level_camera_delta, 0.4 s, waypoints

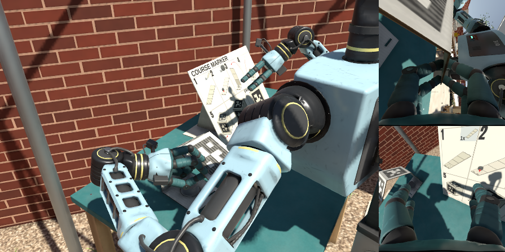R 182 354 950, -76 64 -12, 14 33 93, 112, tips 19 -66 131, 19 66 131, -19 66 131, -19 -66 131. L 8 422 574, 94 24 25, 28 -95 -13, 0, tips 18 11 127, 19 -2 123, -19 -6 126, -19 6 126. Base. Camera 578, -2 47 88, 100 5 0

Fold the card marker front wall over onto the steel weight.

R500500500500500500500 L502539498530500530500t500483491i500526475m500529477r500471478 B500500500
